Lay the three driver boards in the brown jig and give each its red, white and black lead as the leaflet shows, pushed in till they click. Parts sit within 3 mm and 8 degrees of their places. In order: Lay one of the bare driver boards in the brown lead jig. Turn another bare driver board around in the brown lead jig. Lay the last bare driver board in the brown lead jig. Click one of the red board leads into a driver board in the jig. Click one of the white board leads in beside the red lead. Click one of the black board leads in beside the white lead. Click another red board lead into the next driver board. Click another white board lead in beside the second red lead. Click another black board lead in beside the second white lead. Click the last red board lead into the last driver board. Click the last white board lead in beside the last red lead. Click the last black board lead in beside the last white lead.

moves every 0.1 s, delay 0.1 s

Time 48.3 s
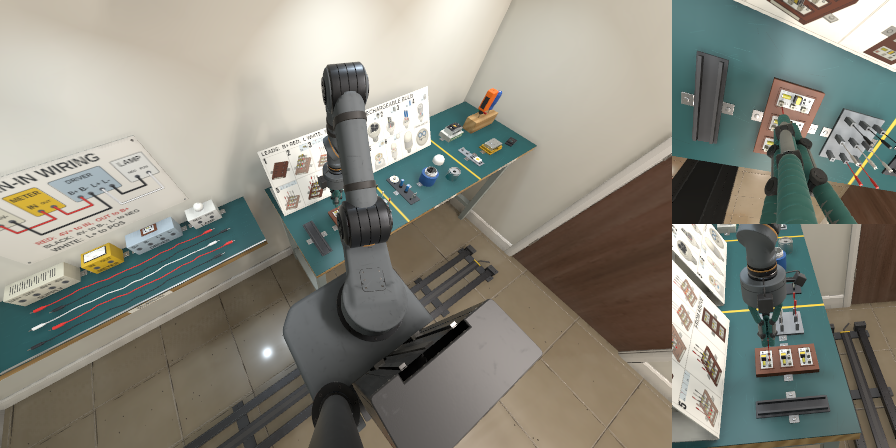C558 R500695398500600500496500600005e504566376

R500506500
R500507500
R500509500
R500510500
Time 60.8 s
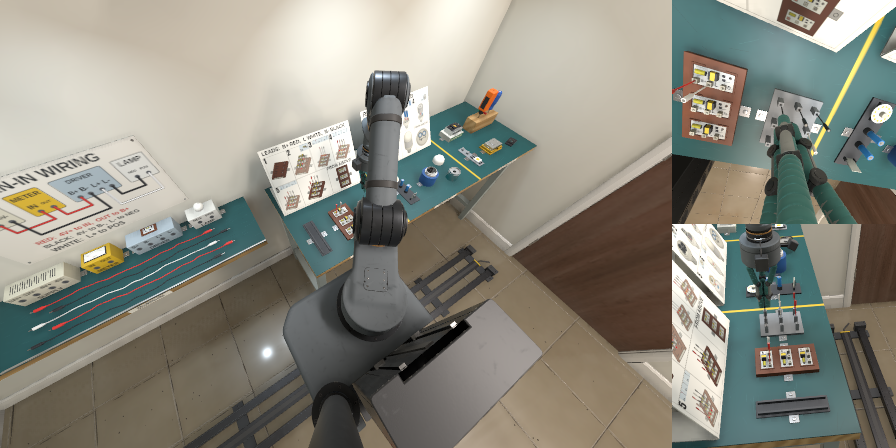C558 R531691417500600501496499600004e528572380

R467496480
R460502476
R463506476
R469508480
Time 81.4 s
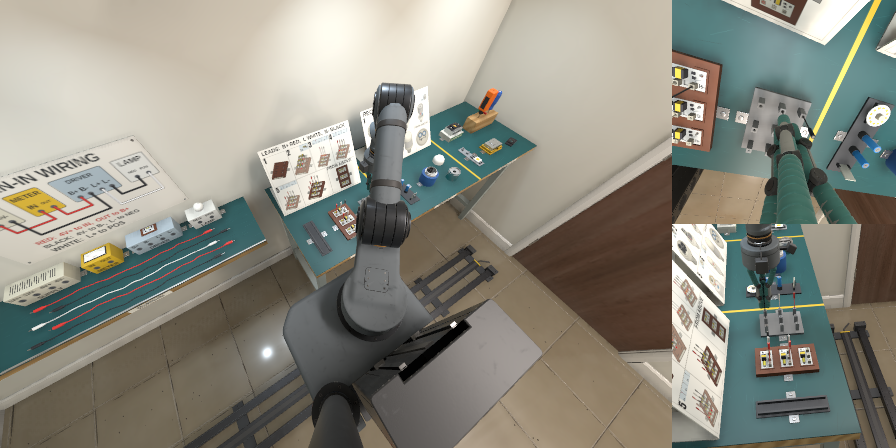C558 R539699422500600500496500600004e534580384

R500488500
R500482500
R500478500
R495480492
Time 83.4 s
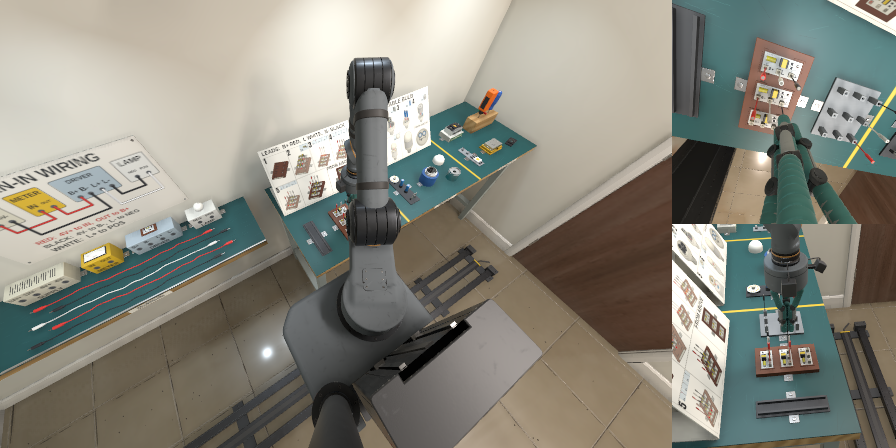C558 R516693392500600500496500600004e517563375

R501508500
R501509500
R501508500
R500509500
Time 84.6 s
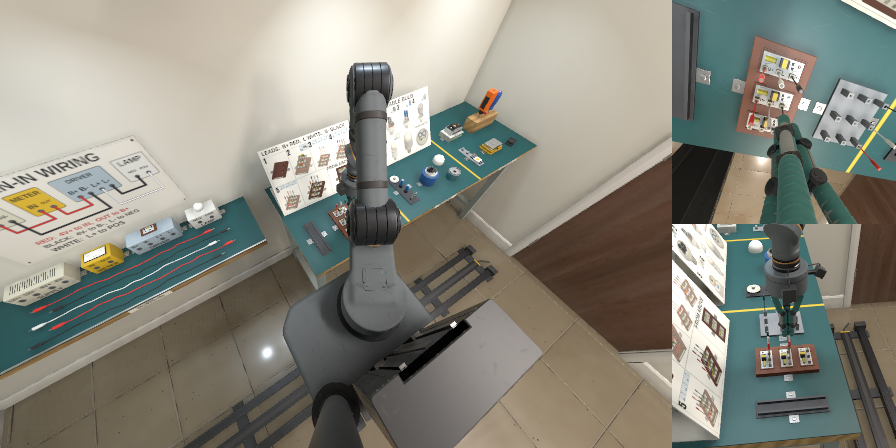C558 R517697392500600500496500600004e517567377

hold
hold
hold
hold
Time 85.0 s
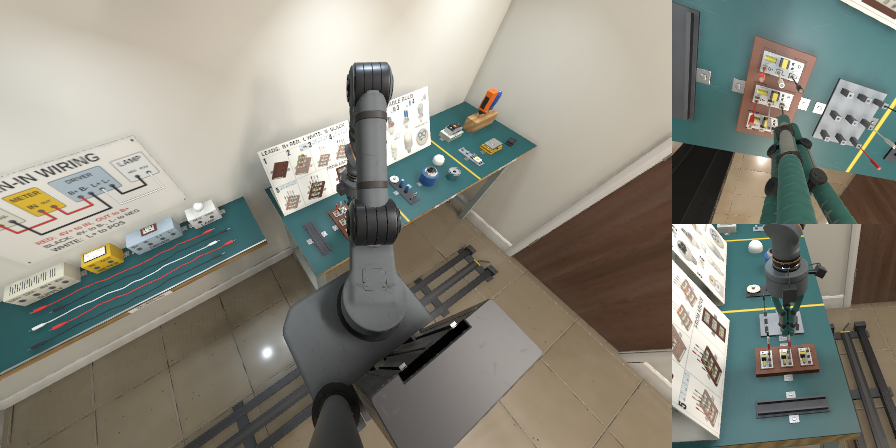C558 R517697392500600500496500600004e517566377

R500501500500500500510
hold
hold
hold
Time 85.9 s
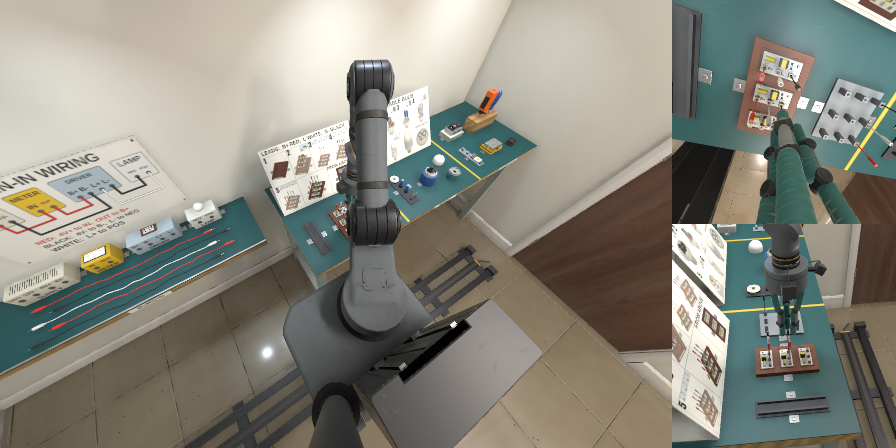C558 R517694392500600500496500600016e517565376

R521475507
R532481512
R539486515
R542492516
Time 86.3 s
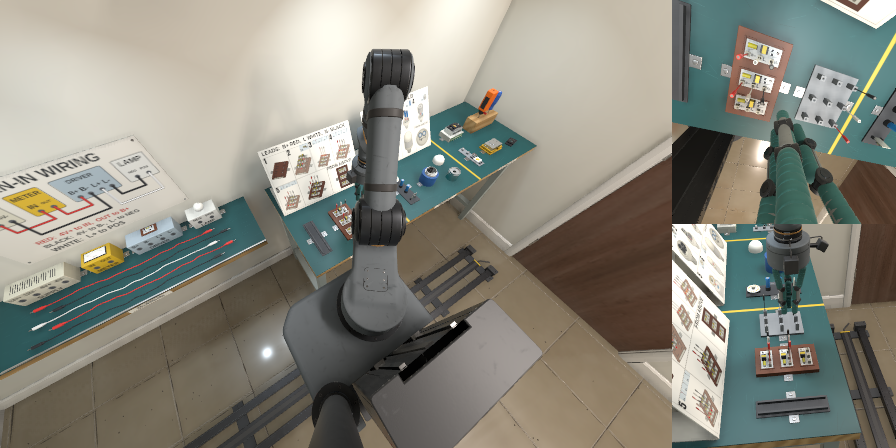C558 R528684396500600500496500600016e524558369

R543496516
R543502516
R542509515
R538518514
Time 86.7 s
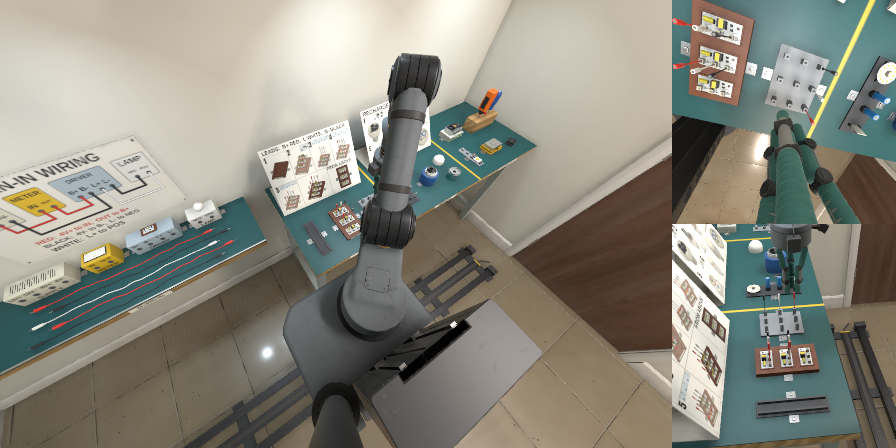C558 R547683403500600500496500600016e538560370

R533525512
R521528508
R510527504
R503522502
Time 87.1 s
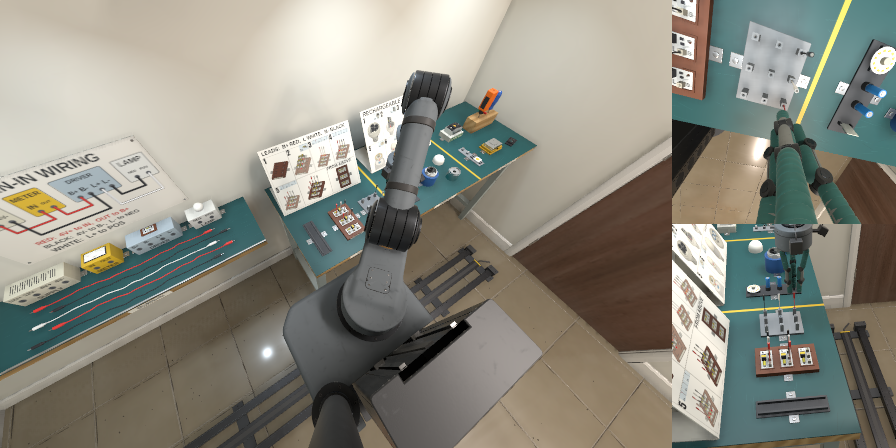C558 R558694407500600499496501600016e548570375

R501515501
R500507500
hold
hold
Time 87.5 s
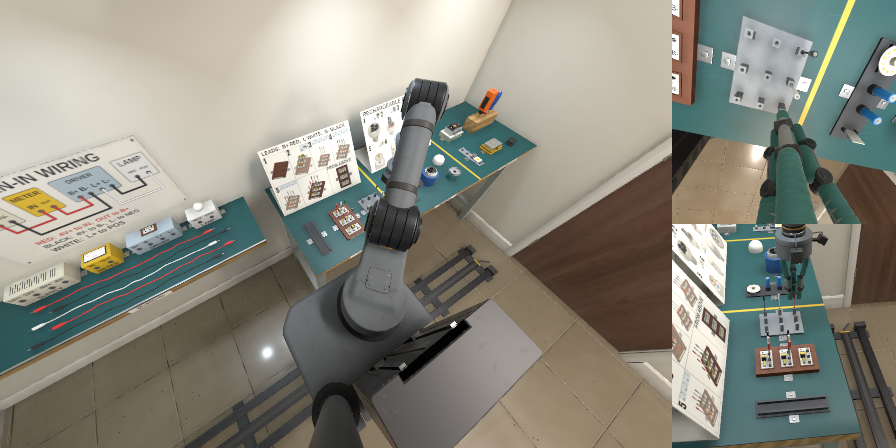C558 R559700407500600500496500600016e550576378

R499500500500500500484
hold
hold
hold
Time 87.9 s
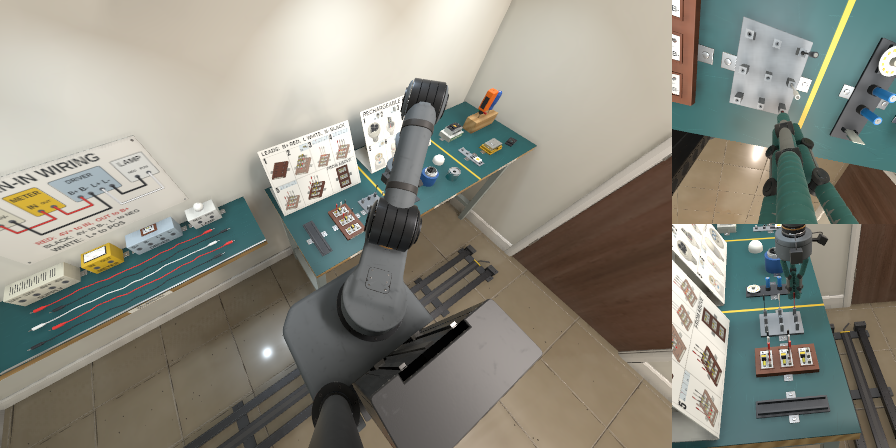C558 R559700407500600500496500600006e550576378

hold
hold
hold
hold
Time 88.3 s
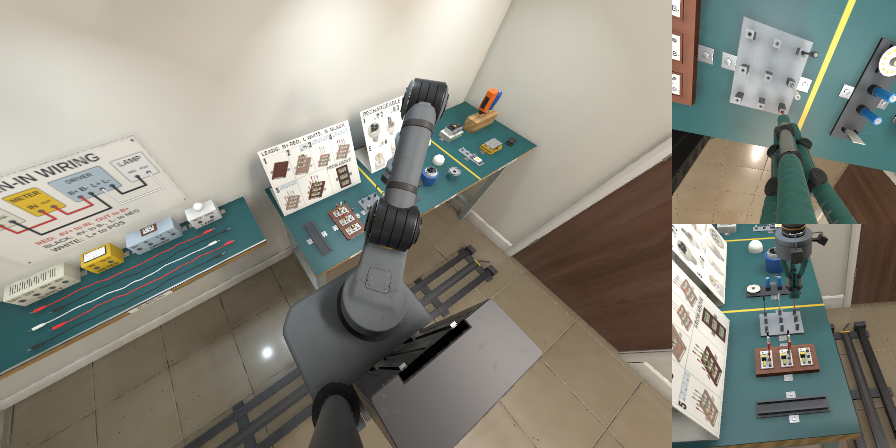C558 R559700407500600500496500600005e550575378

R500499500
R500492500
R500485500
R500480500
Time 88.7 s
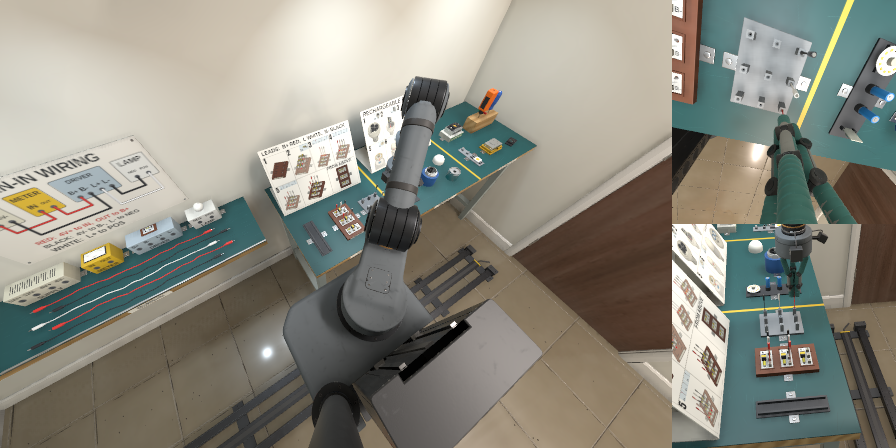C558 R559697407500600500496500600004e549574377

R498478498
R488484491
R476492482
R467497476
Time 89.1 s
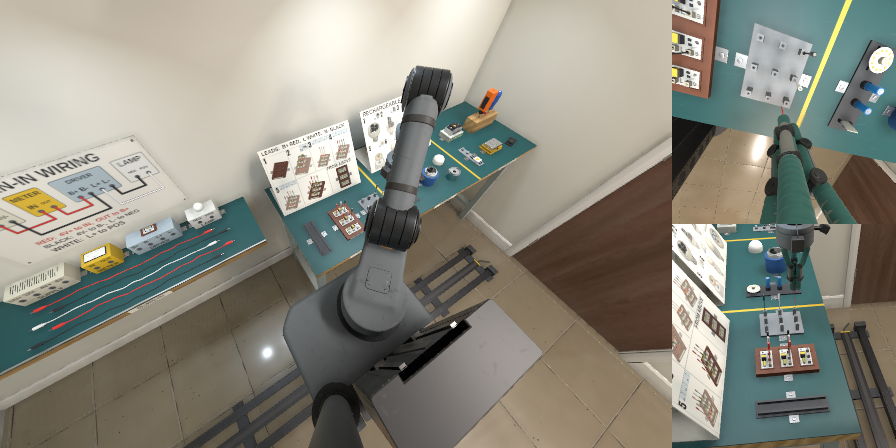C558 R555689404500600501496499600004e547567374

R463499474
R463501473
R463502473
R463502473
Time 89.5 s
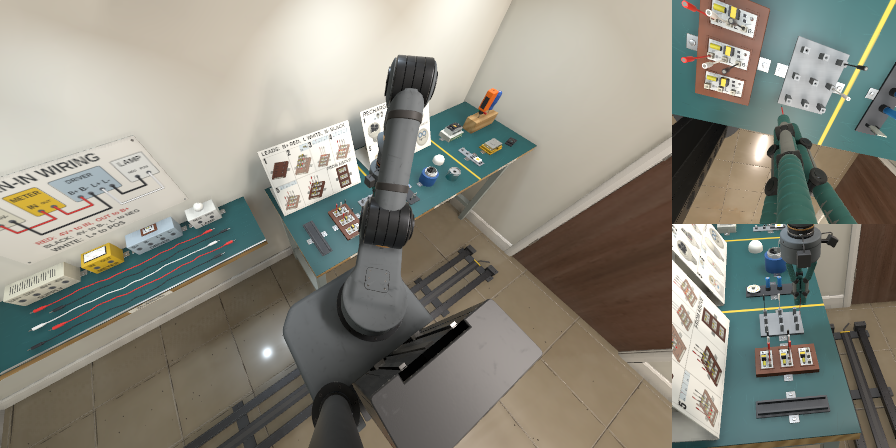C558 R539689393501600501496499600004e537561371

R464502474
R473502479
R482502486
R487502490
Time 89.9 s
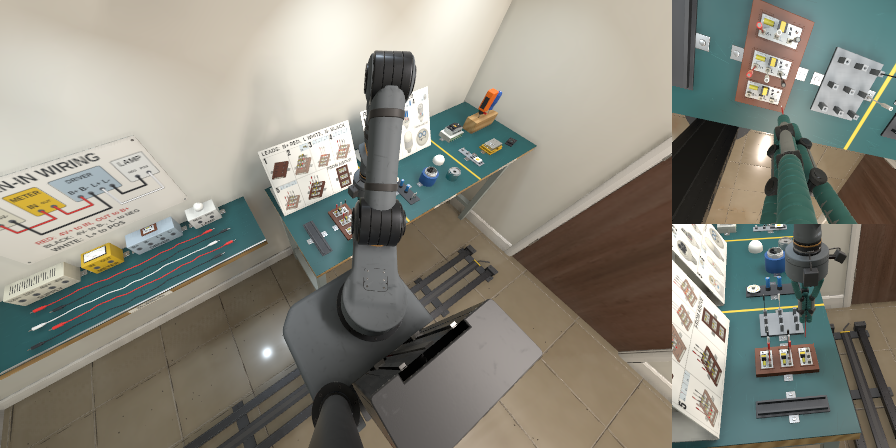C558 R526690383500600501496499600004e526559371

R487502490
R486502490
R483503488
R481504485e483503500
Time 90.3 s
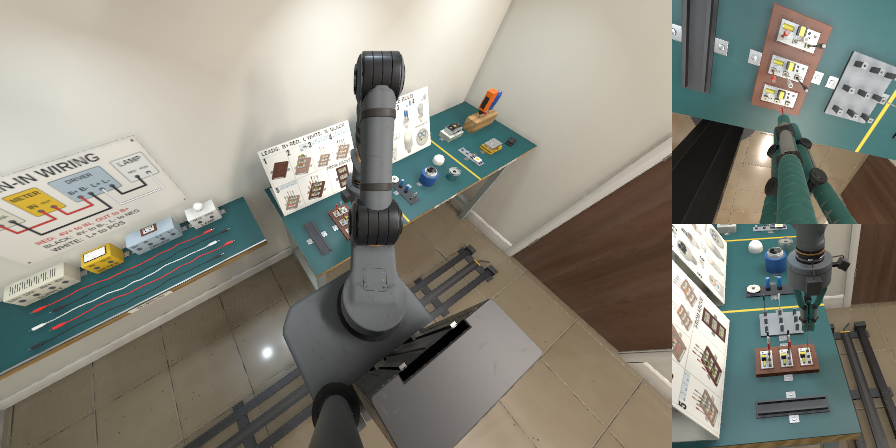C558 R519691379500600500496500600004e520559371

R485505488
R494506495
hold
hold
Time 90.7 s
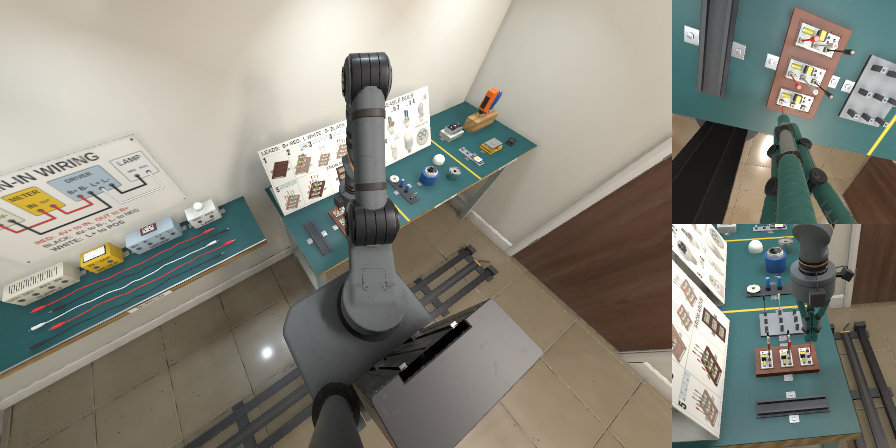C558 R514693375500600500496500600004e514560372

hold
hold
hold
R499505500
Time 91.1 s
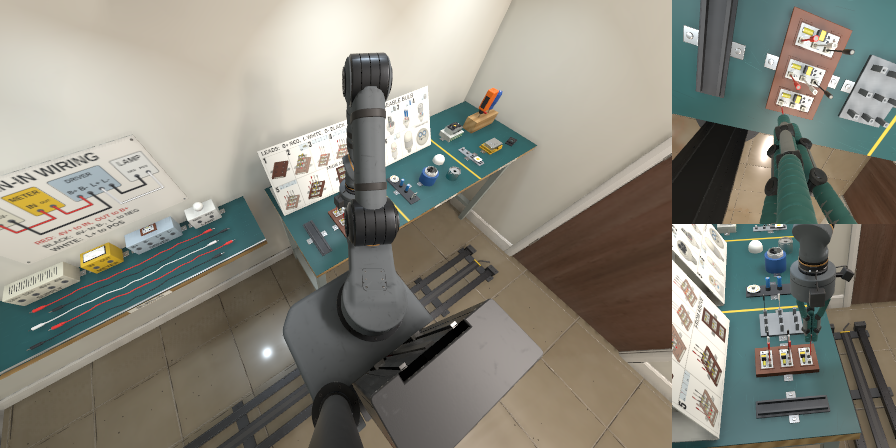C558 R514693375500600500496500600004e515560372

R499508500
R499509501
R500508501
R500509500
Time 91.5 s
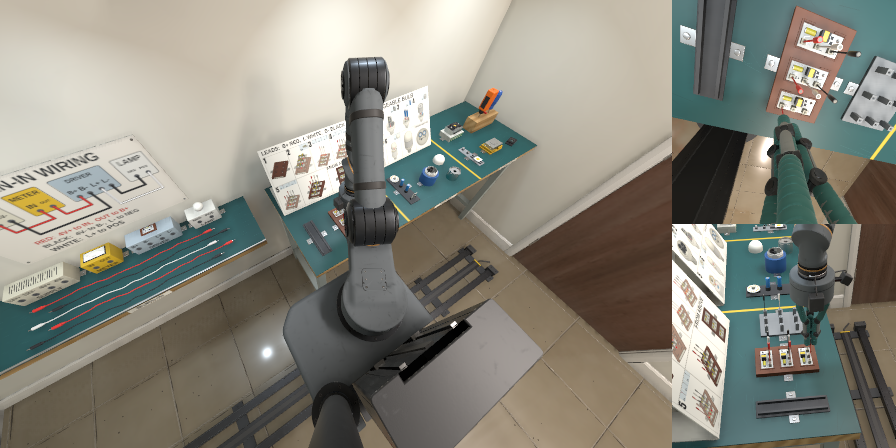C558 R514696375500600500496500600004e514563374

R500510500
R500509500
hold
hold
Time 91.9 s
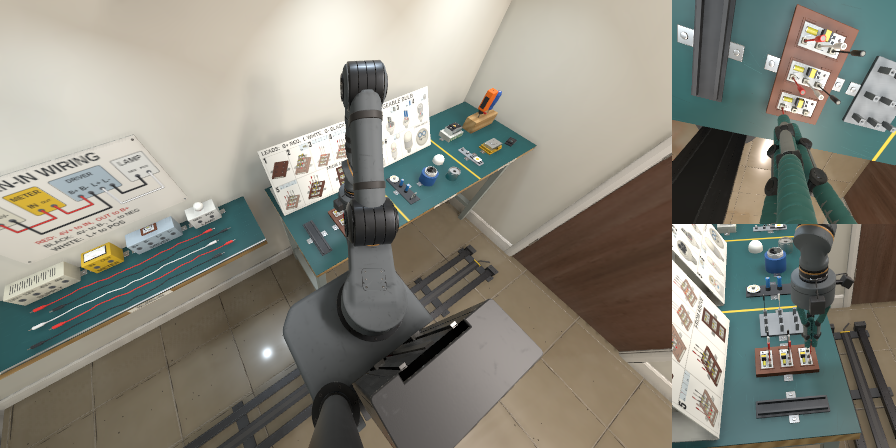C558 R514698375500600501496499600005e514565377

R500504501
R500500501
R500499501
hold
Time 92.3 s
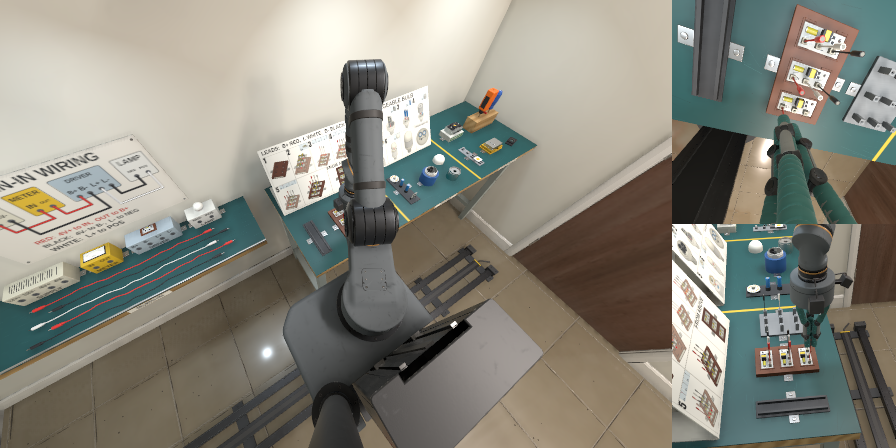C558 R514697375500600500496500600005e514565375

hold
hold
R500499501
hold
hold
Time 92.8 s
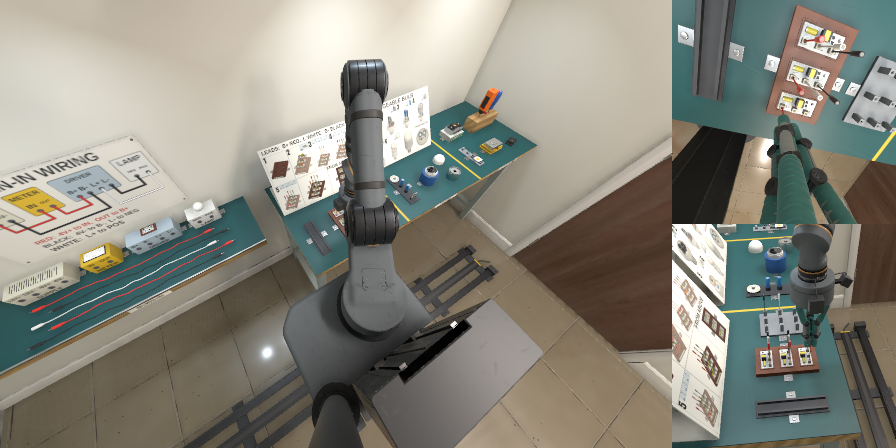C558 R514697375500600500496500600004e514564375

R500500500501500500500
hold
hold
R500501500
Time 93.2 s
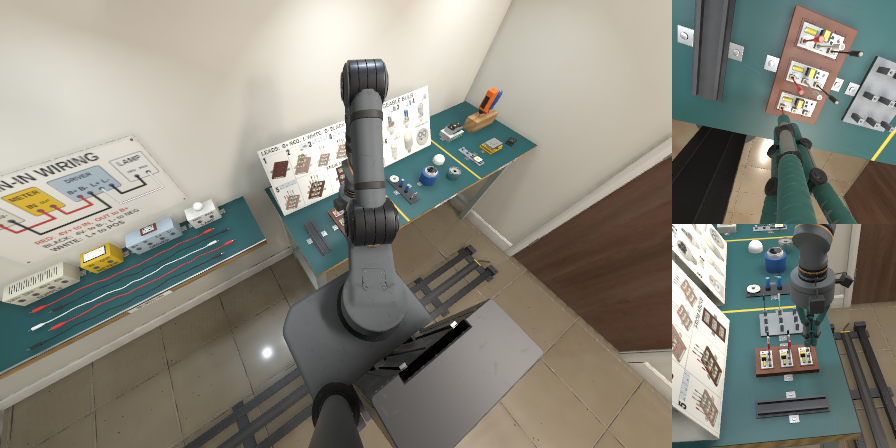C558 R514697375500600500496500600004e514564375

R500502500500500500510
hold
hold
hold
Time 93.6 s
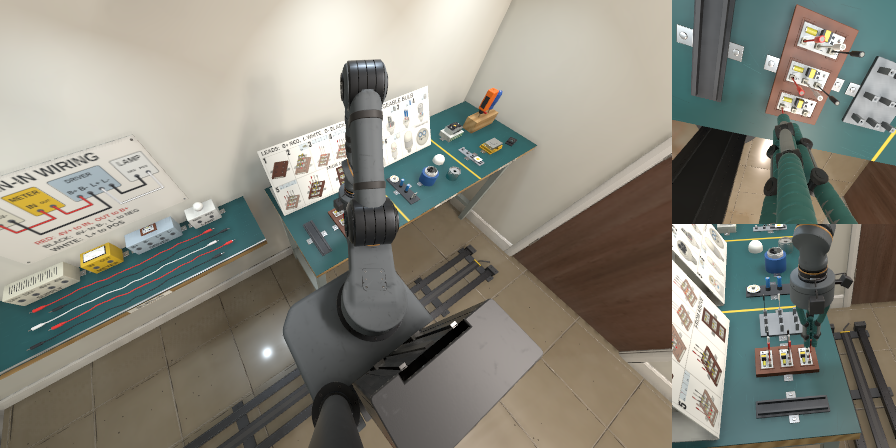C558 R514698375500600500496500600010e514565376

hold
hold
R500489500
R501478501
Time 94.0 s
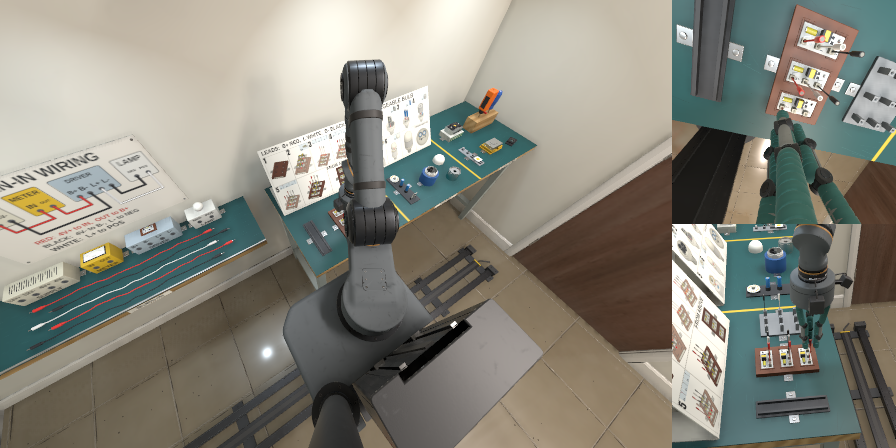C558 R514697375500600500496500600016e514565376

R505477506
R511482511
R514485515
R520486522
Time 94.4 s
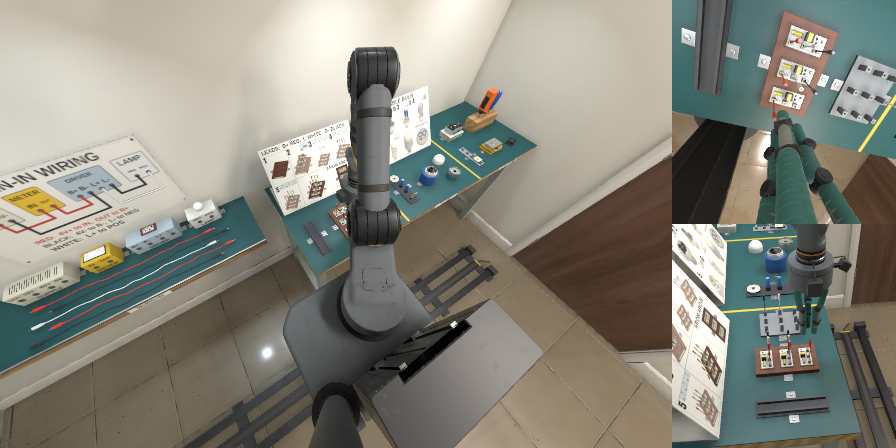C558 R517688378500600501496499600016e517556368

R528487531
R534490537
R537494540
R536499541
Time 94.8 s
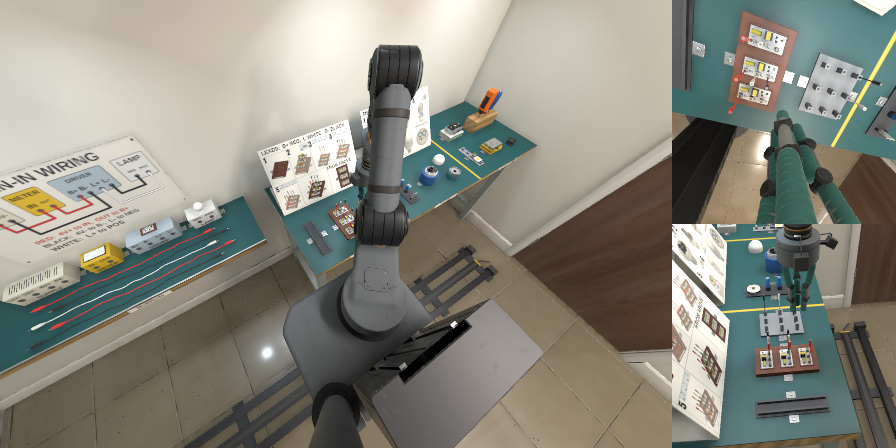C558 R530682392500600500496500600016e526555366

R536503540
R536509539
R534518537
R527526531
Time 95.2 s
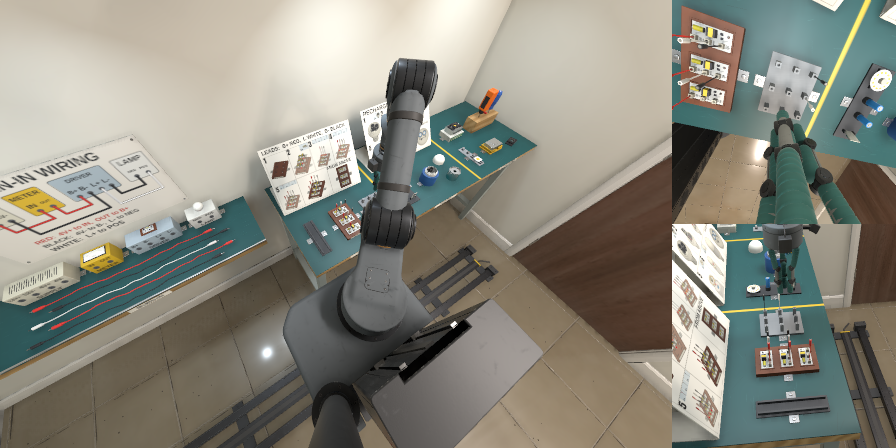C558 R546685409500600499496501600016e538563373

R517531520
R508528510
R503521504
R500512501
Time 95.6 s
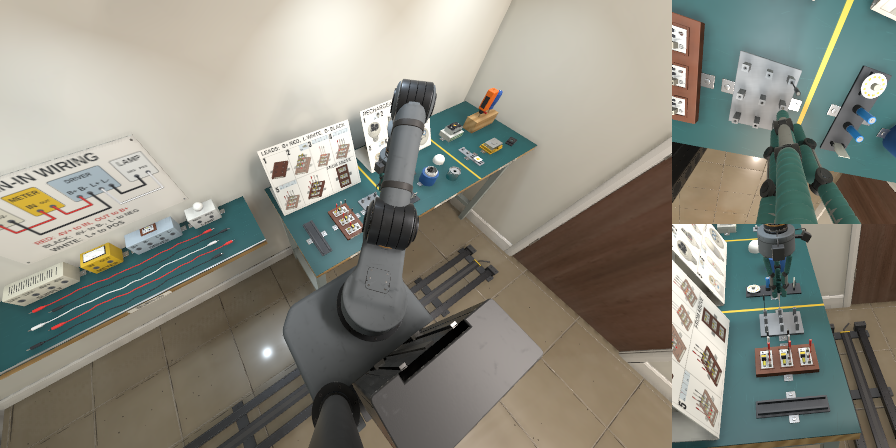C558 R553697417500600499496501600016e544577380

hold
hold
hold
R499500500500500500484
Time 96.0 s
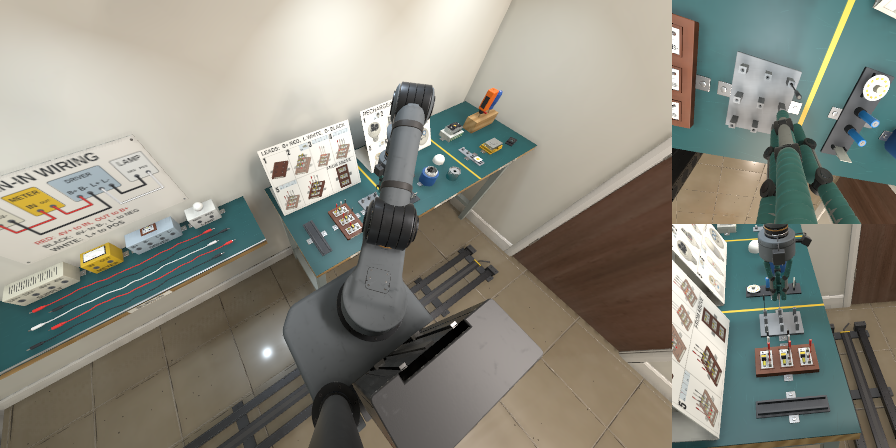C558 R553699417500600500496500600016e544579381

hold
hold
hold
hold
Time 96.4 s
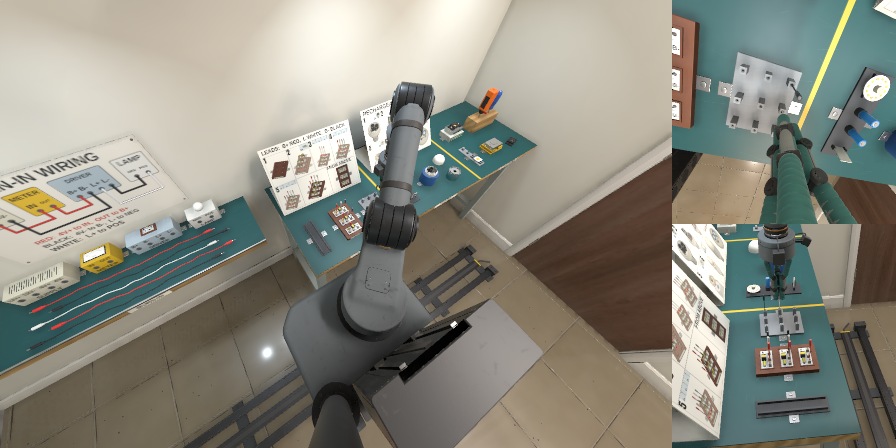C558 R553699417500600500496500600005e544579381

hold
hold
hold
R500496500
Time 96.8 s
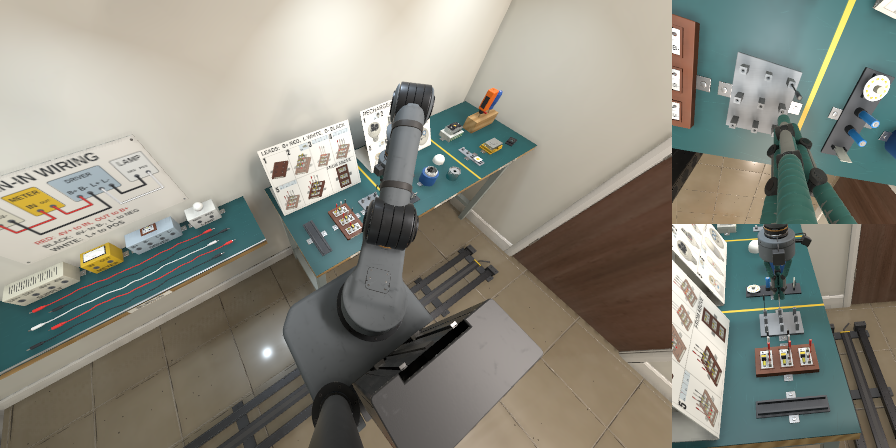C558 R553699417500600500496500600004e544579381

R500489500
R500482500
R500477500
R494480492
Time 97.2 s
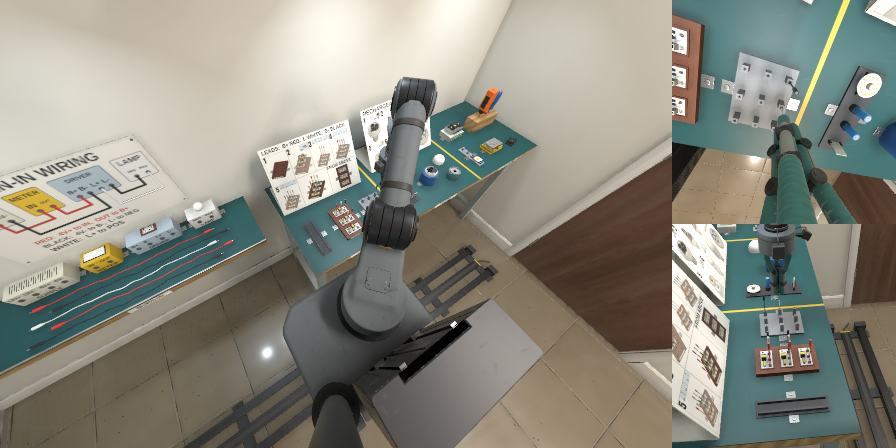C558 R553693417500600501496499600004e544575380

R482488479
R472495468
R467499463
R466501460
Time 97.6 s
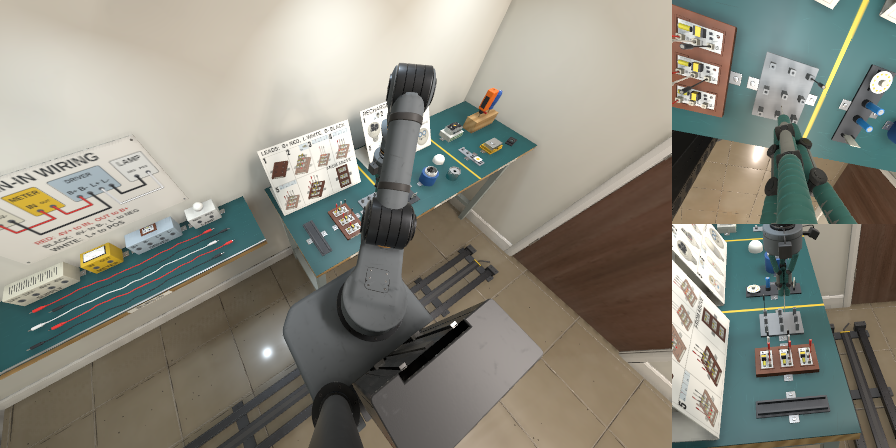C558 R544688407501600501496499600004e539566375

R466502460
R466503460
R466504461
R472504468
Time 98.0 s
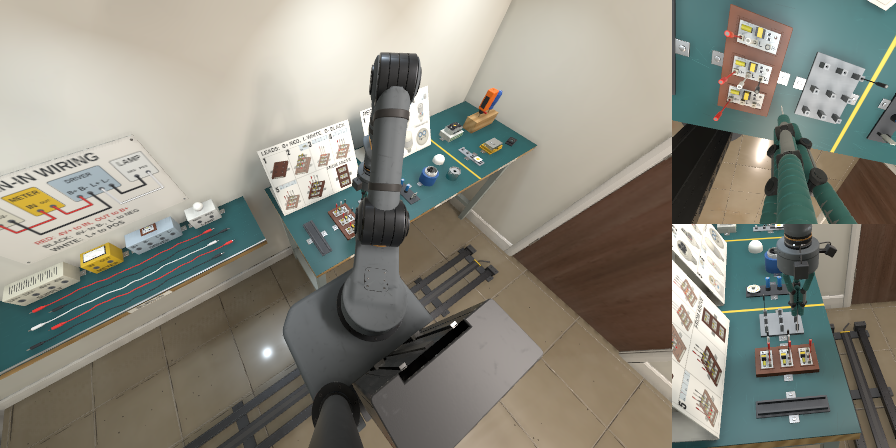C558 R529689389501600501496499600004e528560371

R483503480
R491503489
R493503492e489501501
R492503492e490501500
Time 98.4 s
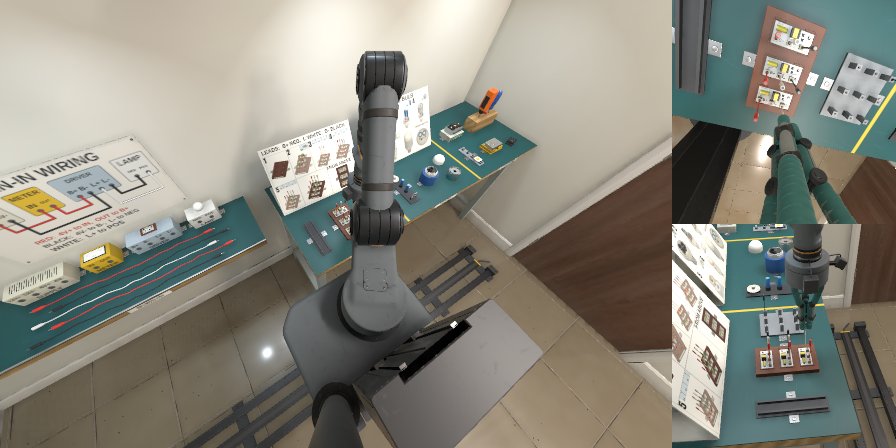C558 R521691381500600500496500600004e521559371

R491502491e491501499
R494503493
R499505497
R501504499
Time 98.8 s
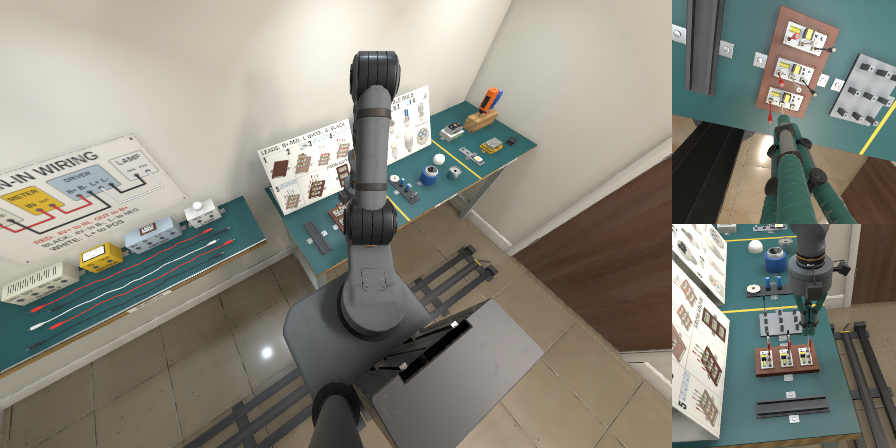C558 R518692378500600500496500600004e518559371

Re499501501
Re499500500
Re499500500
Re492502487
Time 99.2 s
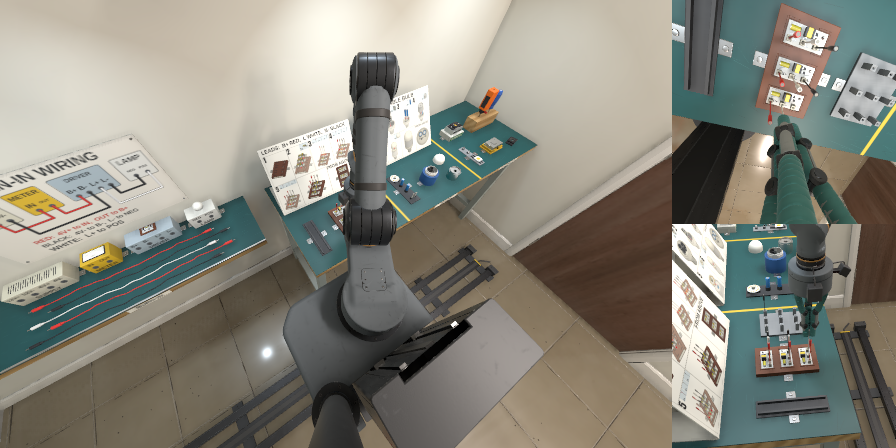C558 R518692378500600500496500600004e518560372

Re493502487
R500501500
Re493502487
hold
hold
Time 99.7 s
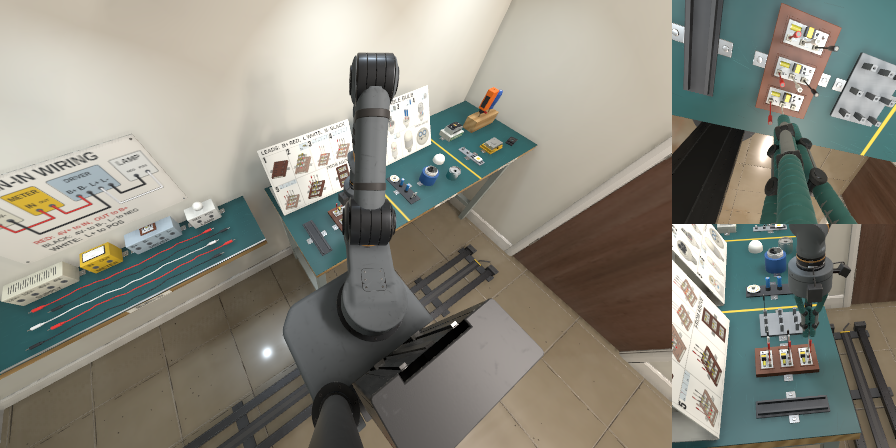C558 R518693378500600500496500600004e518560372

R501501500
R502503500
R502504500
R501504501
R500505501
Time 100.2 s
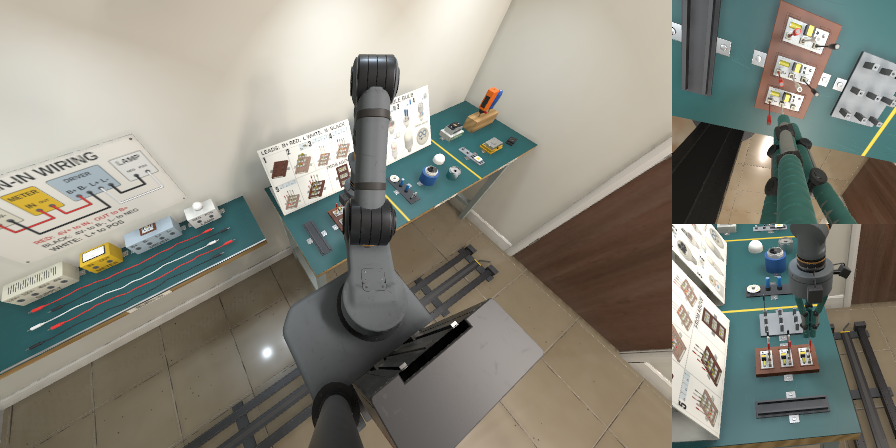C558 R519694378500600500496500600004e518561373

R499507500
R499510499
R500510500
R500509500
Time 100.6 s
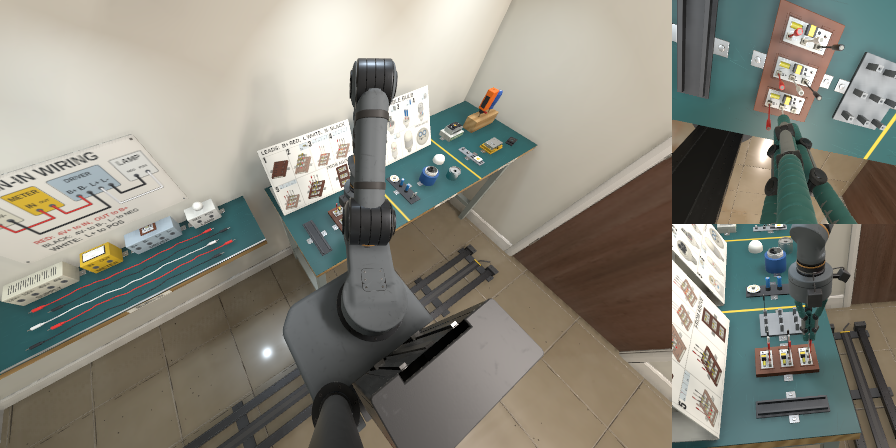C558 R519696378500600500496500600004e518564375

hold
hold
hold
R500503501
